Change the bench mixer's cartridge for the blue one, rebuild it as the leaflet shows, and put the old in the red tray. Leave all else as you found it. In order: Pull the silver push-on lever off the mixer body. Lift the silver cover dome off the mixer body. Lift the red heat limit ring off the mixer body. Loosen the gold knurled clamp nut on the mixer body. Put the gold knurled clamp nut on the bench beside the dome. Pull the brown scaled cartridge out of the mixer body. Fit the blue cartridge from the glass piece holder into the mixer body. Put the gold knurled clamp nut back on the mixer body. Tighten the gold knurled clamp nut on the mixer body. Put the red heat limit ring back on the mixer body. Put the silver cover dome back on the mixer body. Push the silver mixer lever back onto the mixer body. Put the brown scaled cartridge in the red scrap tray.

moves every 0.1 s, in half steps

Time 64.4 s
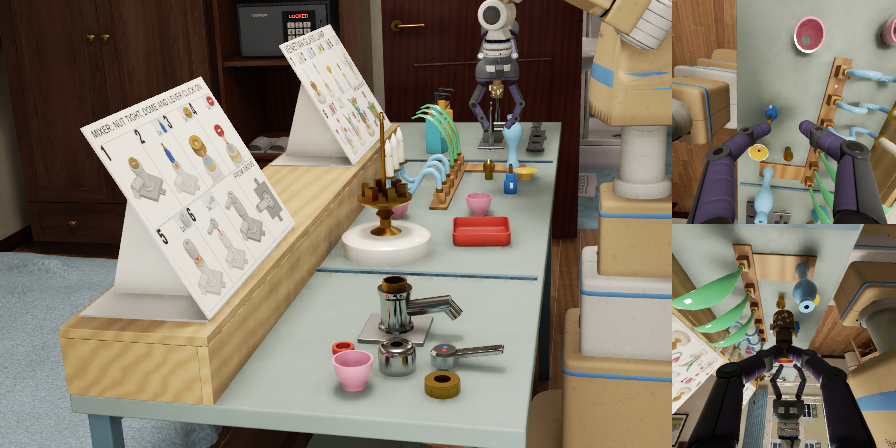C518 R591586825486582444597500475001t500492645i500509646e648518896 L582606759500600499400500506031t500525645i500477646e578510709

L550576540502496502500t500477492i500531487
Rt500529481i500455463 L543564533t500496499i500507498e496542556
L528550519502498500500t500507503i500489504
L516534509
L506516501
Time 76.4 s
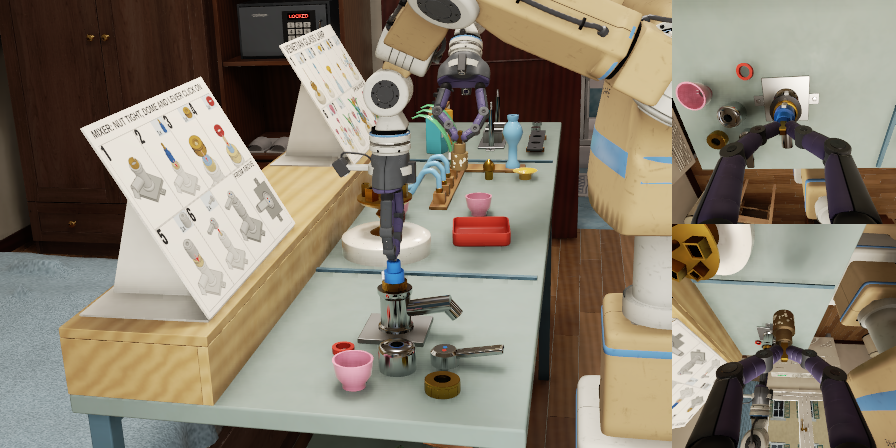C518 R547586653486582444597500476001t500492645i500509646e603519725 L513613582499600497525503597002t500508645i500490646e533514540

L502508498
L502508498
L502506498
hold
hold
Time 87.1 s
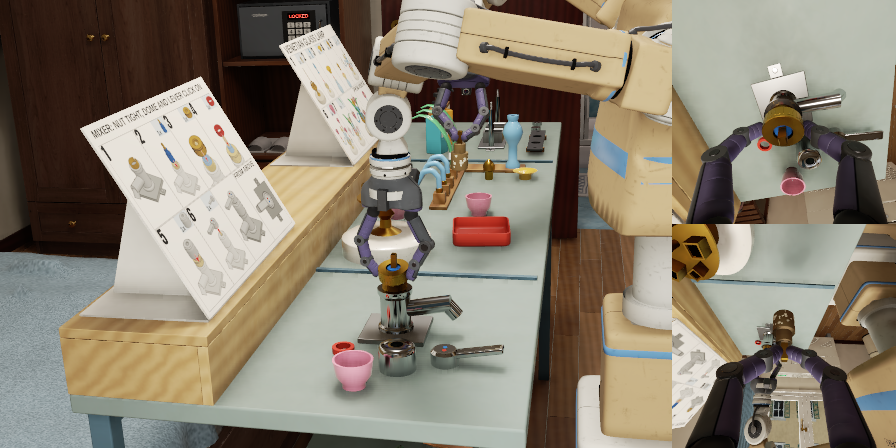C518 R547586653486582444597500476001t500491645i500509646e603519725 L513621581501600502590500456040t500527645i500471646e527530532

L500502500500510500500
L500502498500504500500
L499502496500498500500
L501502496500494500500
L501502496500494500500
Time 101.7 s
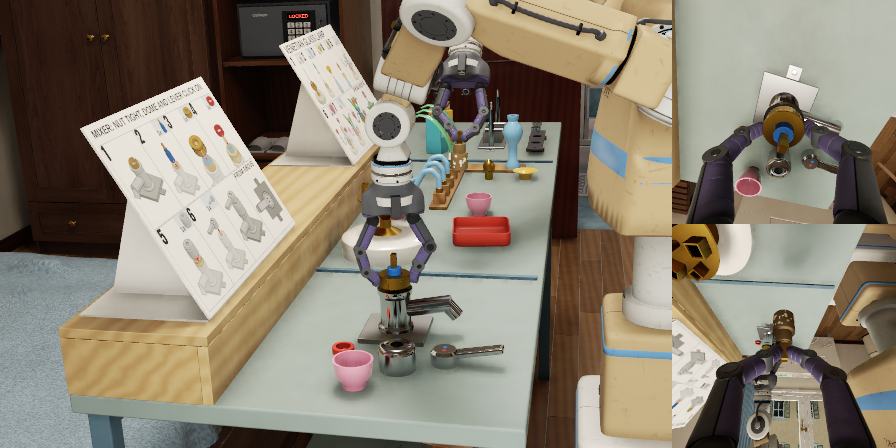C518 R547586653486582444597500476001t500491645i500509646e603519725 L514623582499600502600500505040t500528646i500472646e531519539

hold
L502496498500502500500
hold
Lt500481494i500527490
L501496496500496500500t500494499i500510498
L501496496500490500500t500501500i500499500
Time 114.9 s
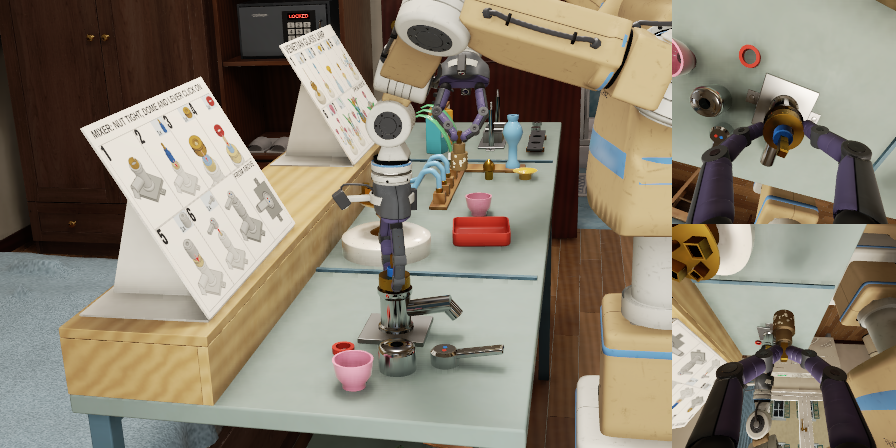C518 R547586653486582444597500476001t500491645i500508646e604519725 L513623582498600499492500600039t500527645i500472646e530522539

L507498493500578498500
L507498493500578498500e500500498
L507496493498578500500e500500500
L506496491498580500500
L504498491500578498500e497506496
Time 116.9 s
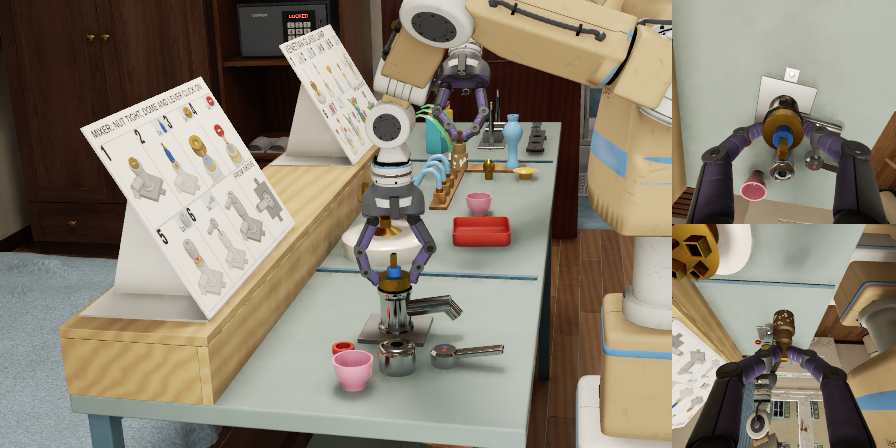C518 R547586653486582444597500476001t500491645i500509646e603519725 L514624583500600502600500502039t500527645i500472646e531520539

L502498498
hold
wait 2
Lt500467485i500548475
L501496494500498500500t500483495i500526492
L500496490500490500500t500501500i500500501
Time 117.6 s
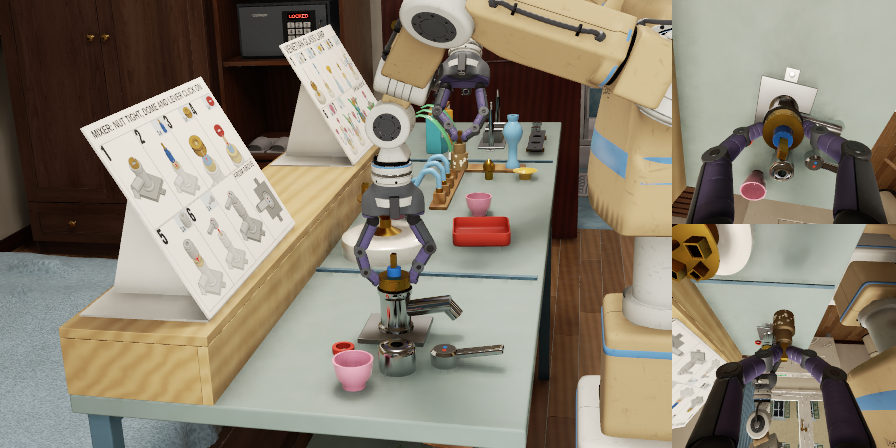C518 R547586653486582444597500476001t500491645i500509646e603519725 L514623583500600502600500503039t500527645i500471646e531520539

L500496490500472500500t500502500i500498500
L500498490498452500500t500504500i500496500
L503498493500428500500
L502498498500408500500
L502498498500398500500
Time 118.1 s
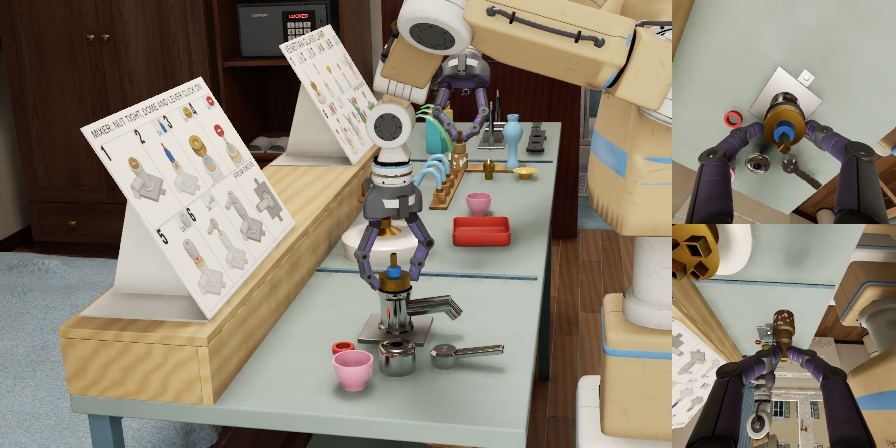C518 R547586653486582444597500476001t500491645i500509646e603519725 L514623582499600501586500550048t500532646i500468647e530522537

L502498498500394500500
L502498498500396500500
L502498498500398500500
L504498497500396502500
L502496498500398502500
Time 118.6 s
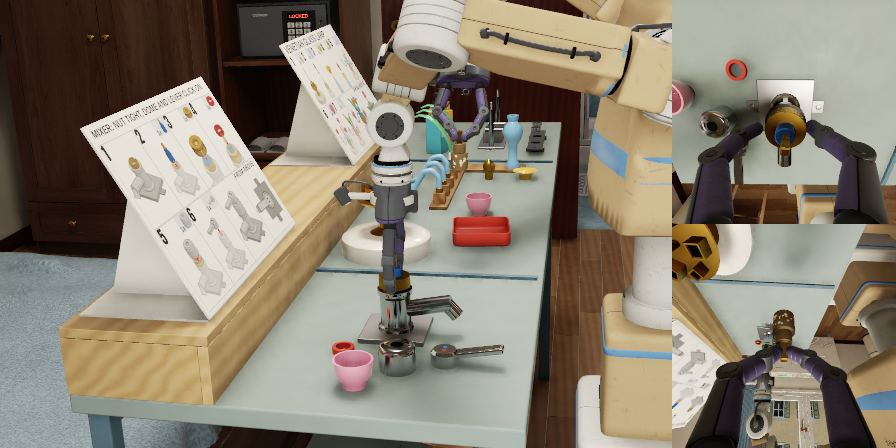C518 R547586653486582444597500476001t500491645i500509646e603519725 L513623582498600500510500599049t500533646i500467647e528527535

L502498498500396500500
L502498498500402500500e497516507
L504498497500420500500
L504498497500440500500
L502498498500468500500
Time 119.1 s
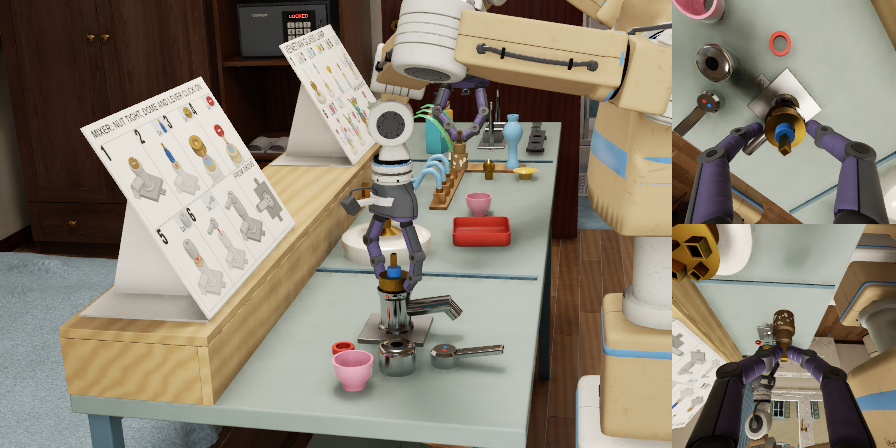C518 R547586653486582444597500476001t500491645i500509646e603519725 L514623582499600499437500578049t500533646i500467647e527531535

L502498498500488500500
hold
hold
L502498498500504500500t500495500i500505500
L502498498500510500500
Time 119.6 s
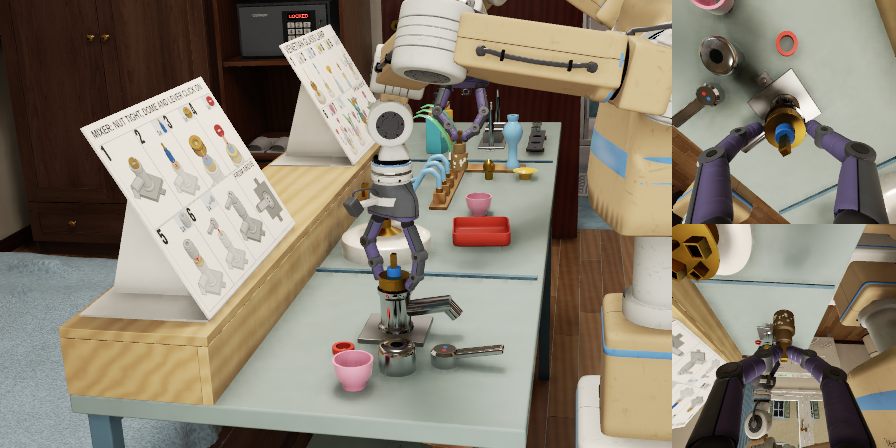C518 R547586653486582444597500476001t500491645i500509646e603519725 L513623582499600498434501575048t500532646i500468647e527531535

L502498498500522500500t500501500i500505500
L504498497500536500500t500502500i500505500
L504498497500554500500t500486497i500519495
L504496497500568500500t500471490i500537484
L502496498500576500500t500462483i500549472
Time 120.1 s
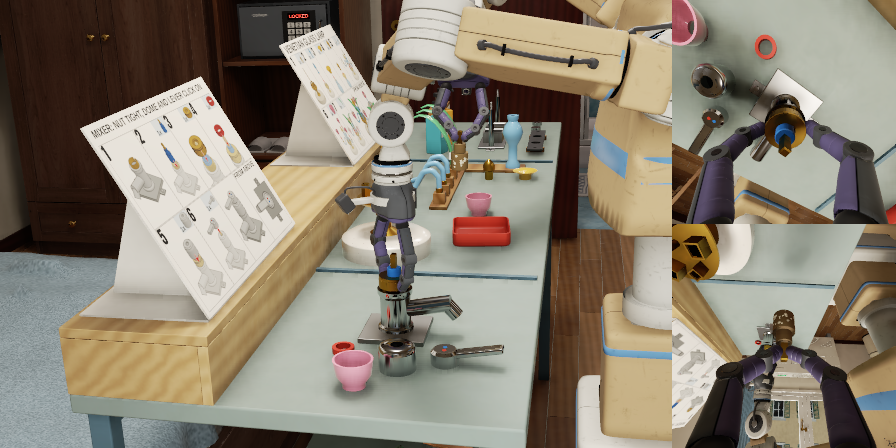C518 R547586653486582444597500476001t500491645i500509646e603519725 L513623582498600499467501594041t500530646i500473646e527530536

L504498497500578500500
L506496497500578500500t500463483i500549472e505482505
L502496498500488500500
hold
hold
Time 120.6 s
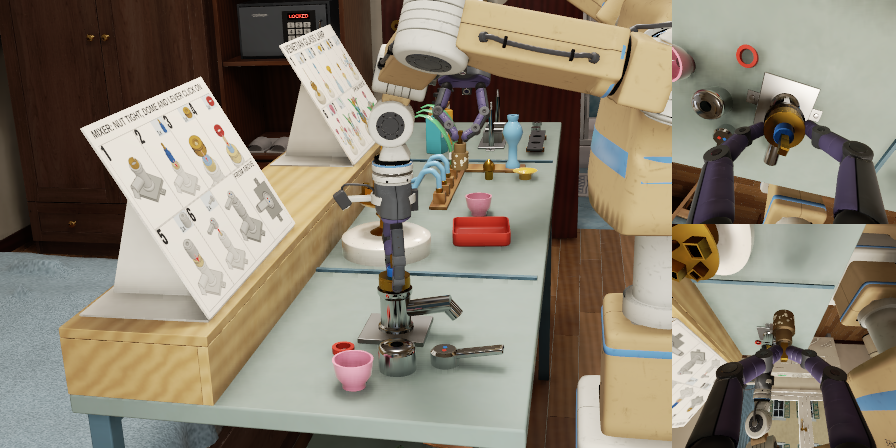C518 R547586653486582444597500476001t500491645i500509646e603518725 L514624582499600499489501599039t500529645i500473646e528528536

hold
hold
L499496496500510502500
L499496496500522502500
L499498496500526500500
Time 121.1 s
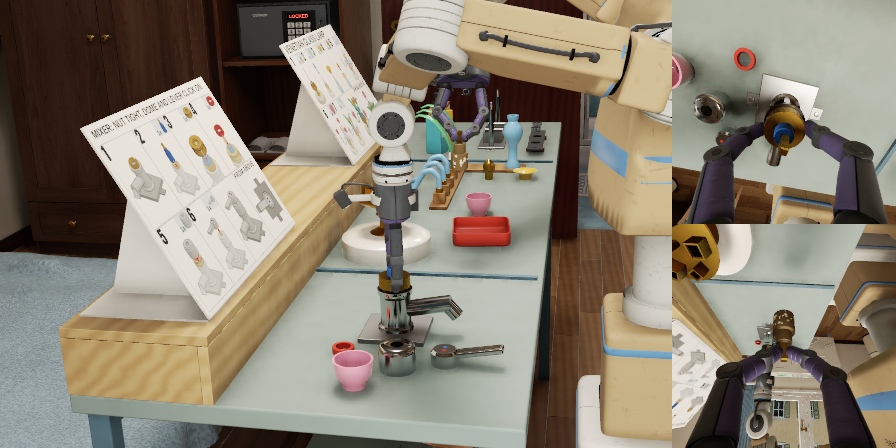C518 R547586653486582444597500476001t500491645i500509646e603519725 L513624582498600499499501600039t500529645i500473646e528528536

L499496496500526500500
L499496496500524500500
L499498496500520502500
hold
hold
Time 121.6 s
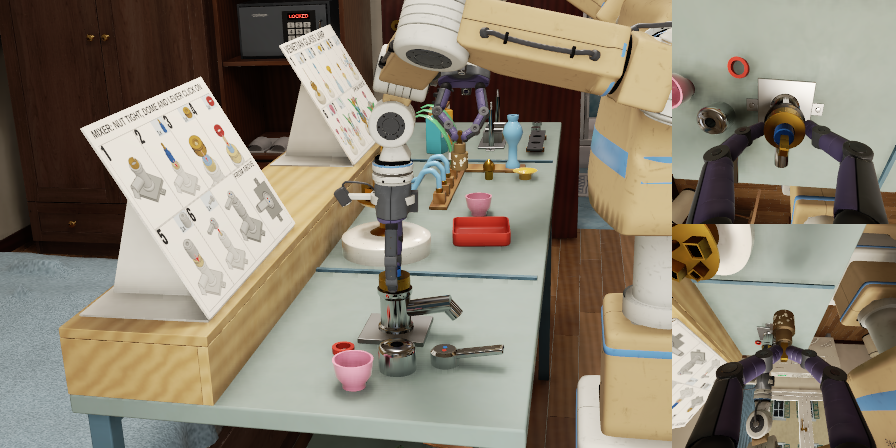C518 R547586653486582444597500476001t500491645i500509646e603518725 L513624582498600499513501599039t500529645i500473646e528527536

L501496496t500472489i500539481
L501494496t500490497i500515496
Lt500501500i500499500
L501490496t500503500i500497500
L502476498t500504500i500495500
L502458498t500505500i500492500
L502438498i500494500
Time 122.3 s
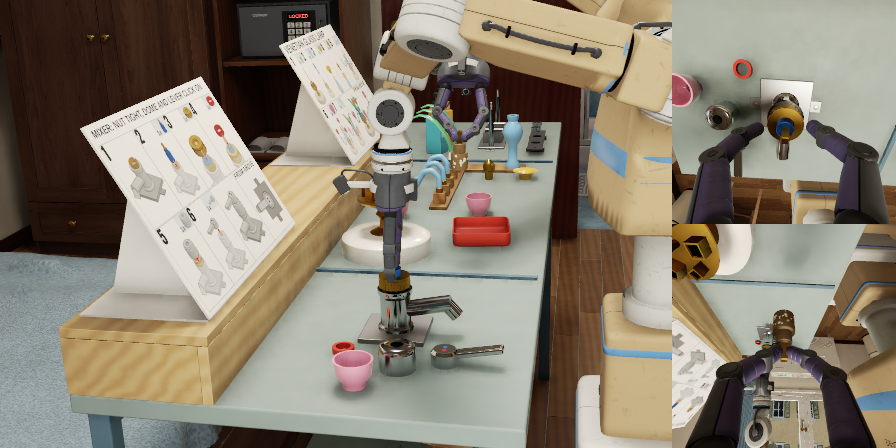C518 R547586653486582444597500476001t500491645i500509646e603519725 L513618582497600499514501599052t500535645i500467646e529524535

L499430494t500501500
L478444480i500499500
L454470460500498498500
L433498443500496498500
L426520438502494498500
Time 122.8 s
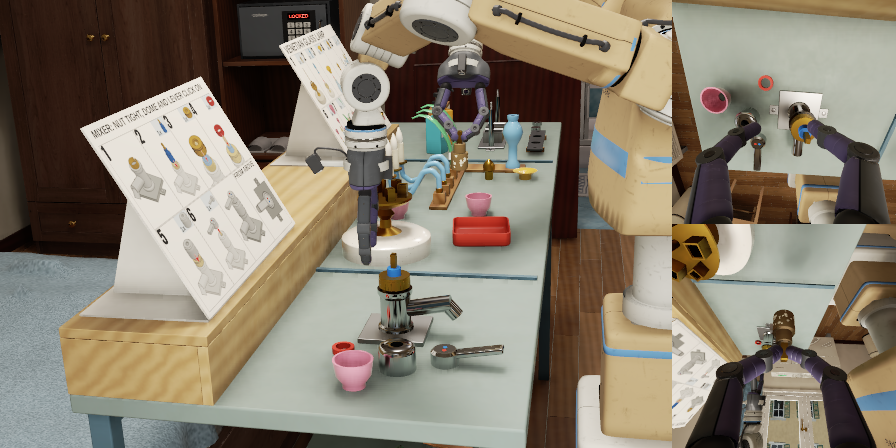C518 R547586653486582444597500476001t500491645i500509646e603519725 L502609573499600500512501599054t500536645i500465646e530518530

L433550445502490500500
L447572457500488500500
L471584473500490500500
L490580488500492502500
L501560496500494502500
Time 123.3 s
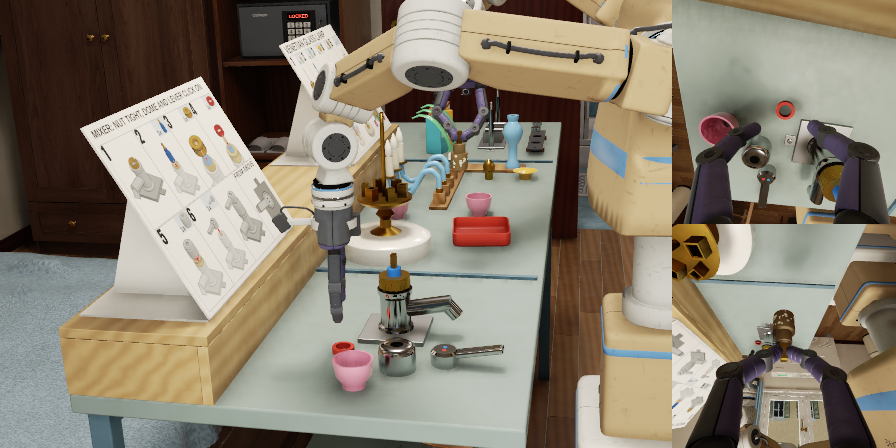C518 R547586653486582444597500476001t500491645i500509646e603519725 L493628566500600500504500600054t500536645i500465646e526531529

L504540499
L504520499
L504506499
hold
hold
hold
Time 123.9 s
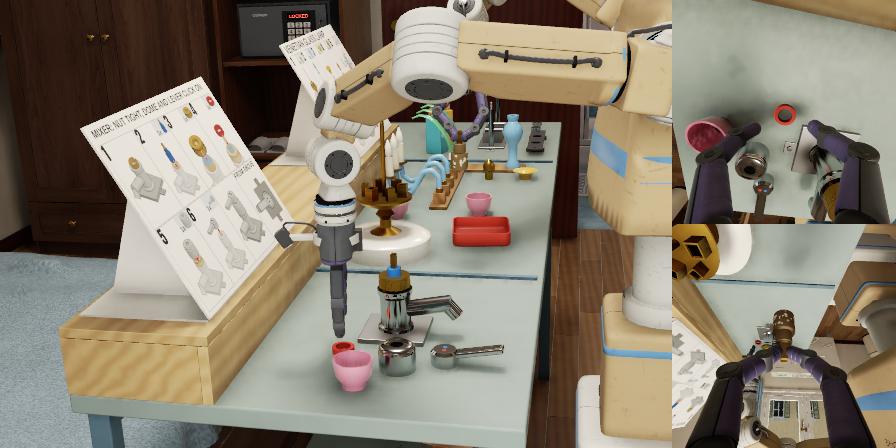C518 R547586653486582444597500476001t500491645i500509646e603519725 L493632566500600500503500600054t500536645i500465646e526535530

L502514500t500496500i500505500
L502532500
L504542499t500496500e495544507
L504540499t500496500i500505500
L504532497t500496500i500505500
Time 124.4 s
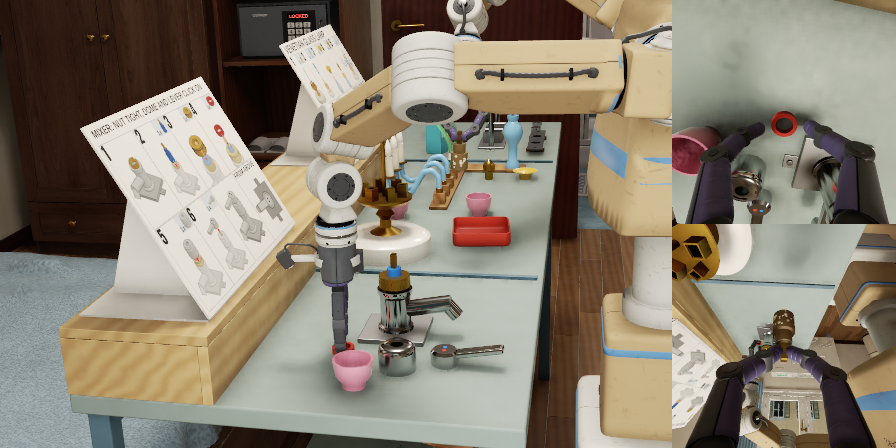C518 R547586653486582444597500476001t500491645i500509646e603519725 L493641566500600500503500600043t500530646i500471646e525542531

L504518497t500496500i500505500
L504506499t500496500i500505500
Lt500496500
L502502500t500496500i500504500
Lt500496500i500504500
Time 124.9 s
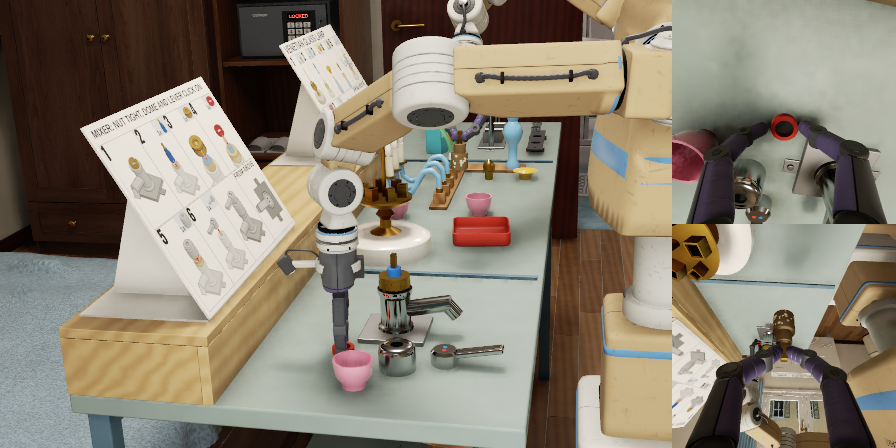C518 R547586653486582444597500476001t500491645i500509646e603519725 L493643566500600500503500600034t500524646i500474646e525544532

Lt500496500i500504500
Li500504500
Lt500496500i500504500
Li500499500
Lt500500501i500501500
Rt500530481i500455462 Lt500496499i500510498
Lt500491497i500518495
Lt500487495i500522493
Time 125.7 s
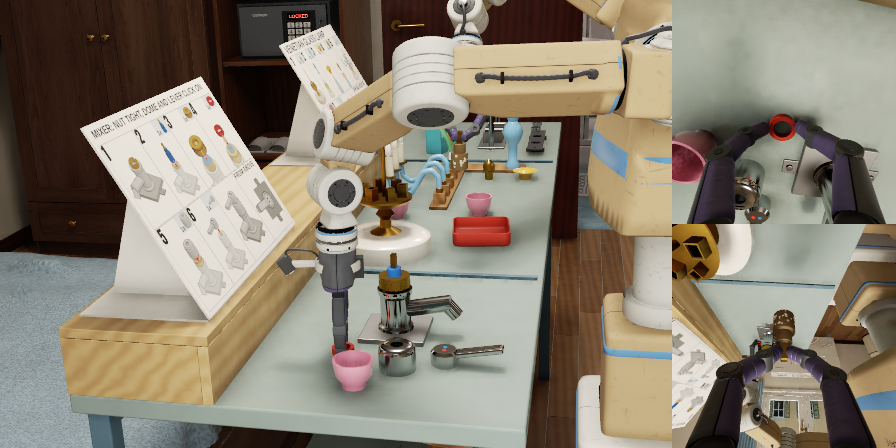C518 R547586653486582444597500476001t500491645i500509646e603519725 L493643567500600500503500600028t500521646i500477646e525544532

Li500520493
Lt500486495i500520493
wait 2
L503500495
L503496495
L504494497
L504488497
L504468497
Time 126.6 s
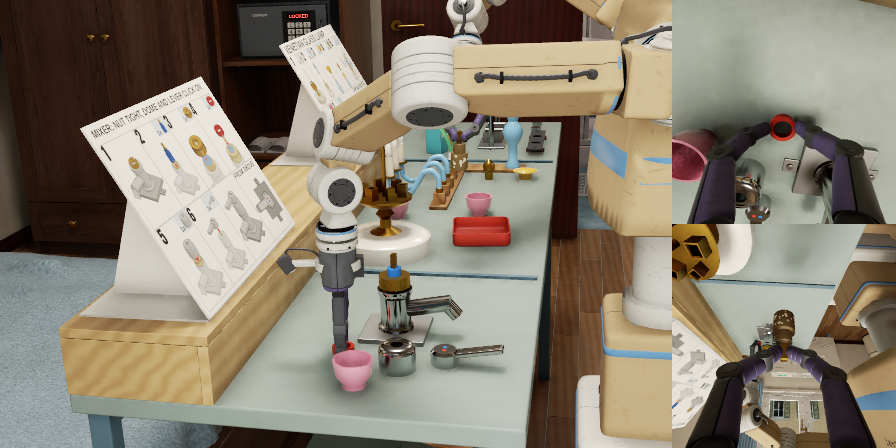C518 R547586653486582444597500476001t500491645i500509646e603519725 L493642566500600500503500600026t500520645i500477646e525543531

L502444498
L502420500
L504402499
L504396499
L508396501
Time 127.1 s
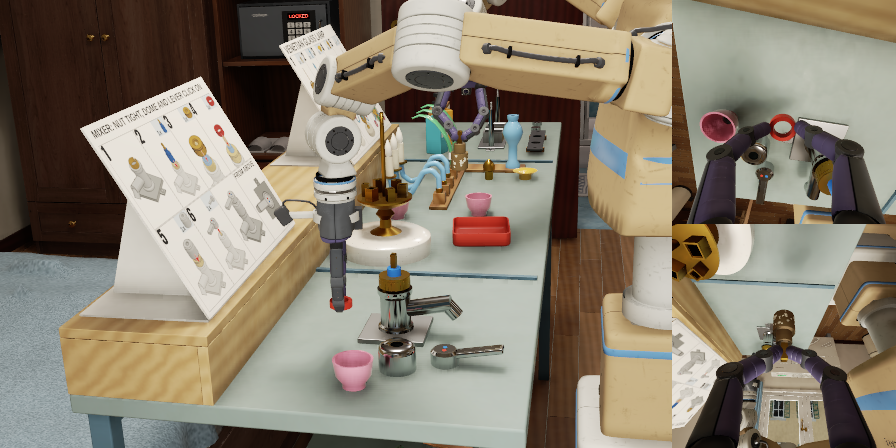C518 R547586653486582444597500476001t500491645i500509646e603519725 L493622567499600500503500600026t500520645i500477646e526530528

L523400512
L540416527
L559438544e520450519
L573464554e517462525
L575490553
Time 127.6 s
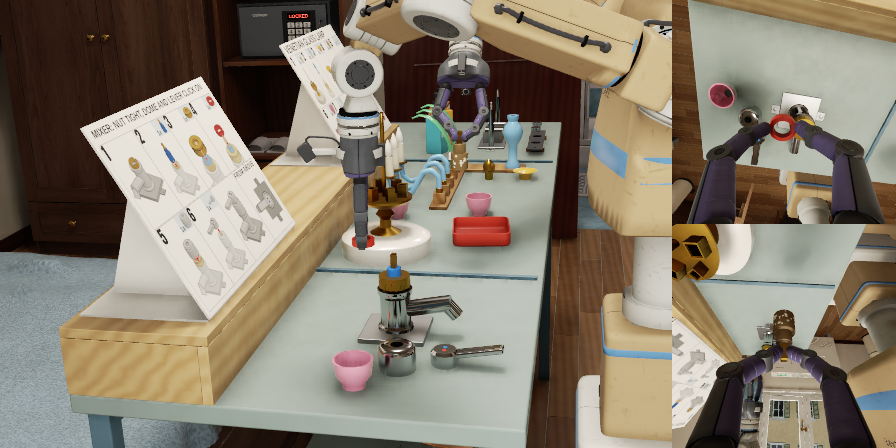C518 R547586653486582444597500476001t500491645i500509646e603519725 L504603575499600500503500600026t500520645i500477646e531516530

L565512545
L542536529502500500500
L516550509
L504546499
L501536496
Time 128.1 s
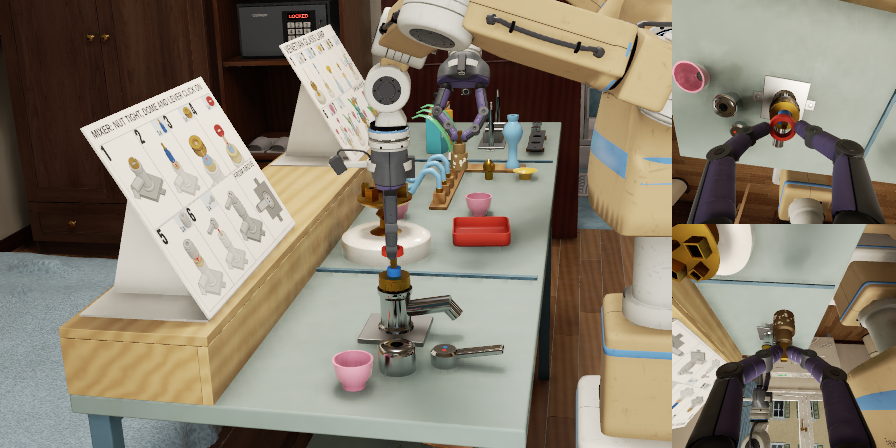C518 R547586653486582444597500476001t500491645i500509646e603519725 L513612582499600500503500600026t500520645i500477646e529521534

L504518497
hold
hold
hold
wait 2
L502500498500500498500
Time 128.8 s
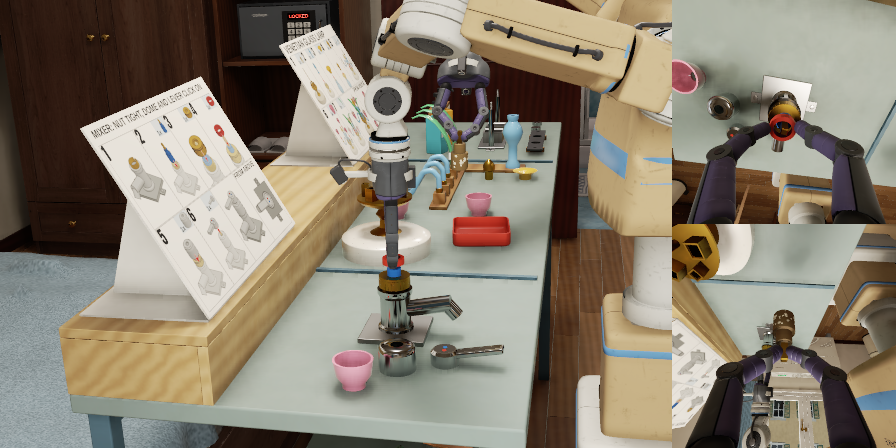C518 R547586653486582444597500476001t500491645i500509646e603519725 L513615582499600501503499600026t500520645i500477646e529523534

L502502500
L504502501502500498500
L504502499
L502504498
L502506498
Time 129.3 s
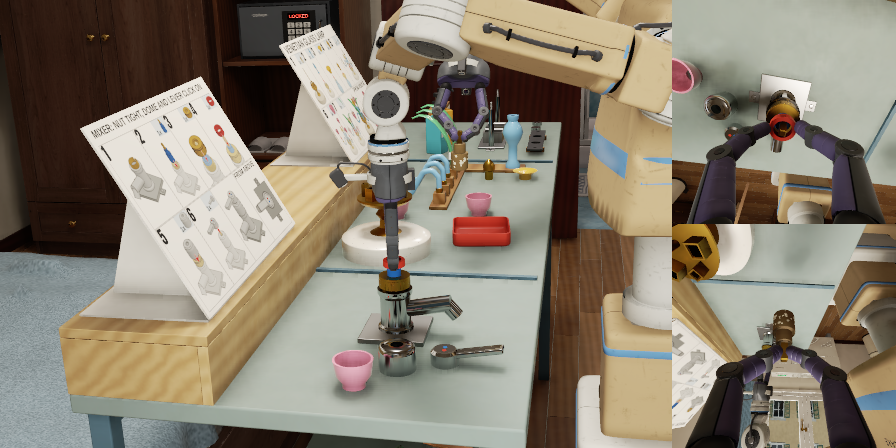C518 R547586653486582444597500476001t500491645i500509646e603519725 L513616582501600501503499600026t500520645i500477646e528524534

L502508498
L504508497
L504506497
L502506498
L502506498
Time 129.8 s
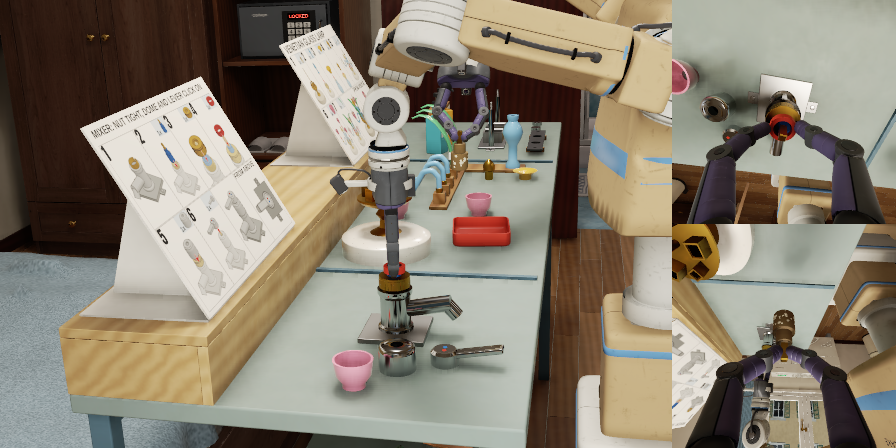C518 R547586653486582444597500476001t500491645i500509646e603519725 L513618582501600501503499600026t500520645i500477646e528526534

L502504498
L502502498
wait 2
L502496498t500490496i500515495
Lt500496499i500505499
Lt500501500i500499500
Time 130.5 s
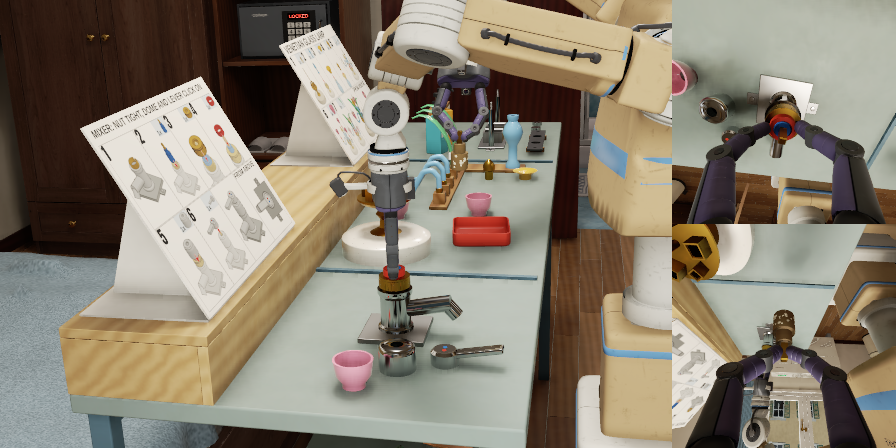C518 R547586653486582444597500476001t500491645i500509646e603519725 L513619582501600501503499600028t500521646i500476646e528526535

L504494497t500503500i500497500
L504482497t500505500i500496500
L502470498t500519500i500483500
L502458498t500523500i500480500
L502454491t500518500i500484500
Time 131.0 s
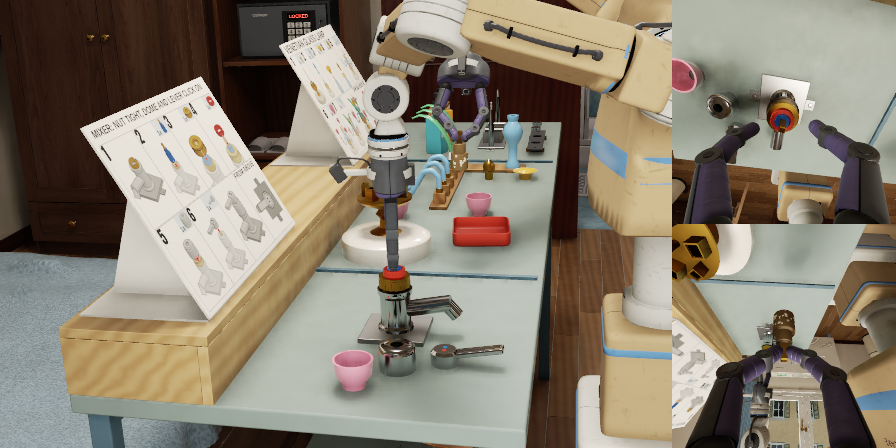C518 R547586653486582444597500476001t500491645i500509646e603519725 L513612582500600501503499600064t500541646i500460647e529523534

L502460465
L500472433
L498492403
L497512393
L497536395498502500500e504518424
